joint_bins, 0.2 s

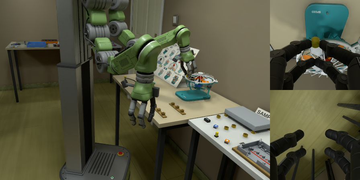R joints 50 -2 43 76 111 158 -9, 352 -520 154, 0 0 -100, 34 94 0, 35, tips 19 -26 146, 18 25 147, -18 25 147, -18 -25 146. L joints -20 2 40 74 118 127 88, 573 92 179, 33 18 -93, -48 88 0, 10, tips 18 13 146, 18 -13 146, -18 -5 145, -18 5 145. Torso joints 768. Base. Camera 409 -1166 516, -13 93 -36, 99 15 5

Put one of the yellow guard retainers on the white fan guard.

128 128 128 128 128 128 128 71 128 128 128 128 128 128 128 128 128 128 128 128 145 157 119 106 156 109 93 0 128 128 128 128 128 128 128 128 128 128 128 128 128 128 128 128
